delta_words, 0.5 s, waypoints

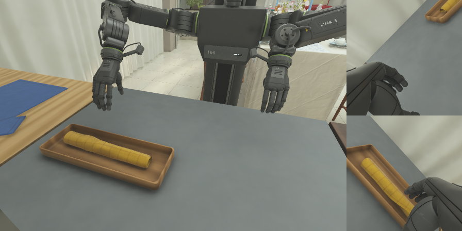R -181 282 521, 0 100 0, -20 0 -98, 81, tips 13 -11 103, 18 89 104, 4 90 105, -11 90 102, -24 88 86. L 287 300 518, 0 100 0, 35 0 94, 46, tips 12 -10 104, 18 -69 105, 3 -69 106, -11 -69 102, -23 -70 92. Base. Camera 403, 0 55 83, 100 0 0

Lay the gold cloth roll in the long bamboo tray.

done
